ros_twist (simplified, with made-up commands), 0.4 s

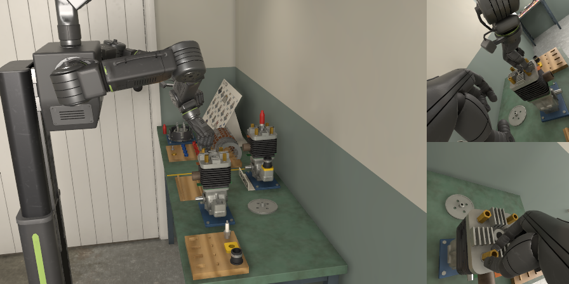R 452 33 234, -9 9 -99, 74 -66 -13, 3, tips 14 28 105, 13 49 106, 6 38 52, -8 35 47, -18 35 43. L 447 229 313, 12 -29 -95, -35 88 -31, 18, tips 14 -18 90, 14 -60 91, 5 -36 62, -8 -34 55, -18 -32 50. Base. Camera 230 -1392 776, 17 93 -34, 98 -18 -2

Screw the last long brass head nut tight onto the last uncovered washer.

right_twist: {linear: {x: 0.000, y: -0.001, z: 0.023}, angular: {x: 0.03, y: 0.05, z: 0.69}}
right_gripper: {position: 0.007}
right_thumb: {thumb_x: 0.001, thumb_y: -0.024, thumb_z: 0.005}
right_index: {index_x: -0.003, index_y: 0.030, index_z: 0.006}
right_middle: {middle_x: 0.000, middle_y: 0.000, middle_z: 0.000}
right_ring: {ring_x: 0.000, ring_y: -0.002, ring_z: 0.001}
right_little: {little_x: 0.000, little_y: -0.004, little_z: 0.000}
left_twist: {linear: {x: 0.001, y: -0.001, z: 0.000}, angular: {x: 0.00, y: 0.00, z: 0.00}}
left_gripper: {position: 0.018}
left_thumb: {thumb_x: 0.000, thumb_y: 0.000, thumb_z: 0.000}
left_index: {index_x: 0.000, index_y: 0.000, index_z: 0.000}
left_middle: {middle_x: 0.000, middle_y: 0.000, middle_z: 0.000}
left_ring: {ring_x: 0.000, ring_y: 0.000, ring_z: 0.000}
left_little: {little_x: 0.000, little_y: 0.000, little_z: 0.000}
cmd_vel: {linear: {x: 0.000, y: 0.000}, angular: {z: 0.000}}
